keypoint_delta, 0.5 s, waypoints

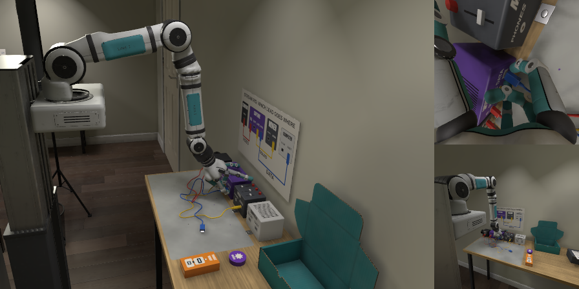R 73 700 1250, 52 84 16, -83 44 35, 93, tips 0 -124 124, 22 -7 146, -12 -17 93, -10 17 147, -112 -36 129. Base. Camera 745, 2 37 93, 100 -5 0

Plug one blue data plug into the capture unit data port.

R485502496504498499496503501t500499500i500501500r491502498l500500499 B500500500
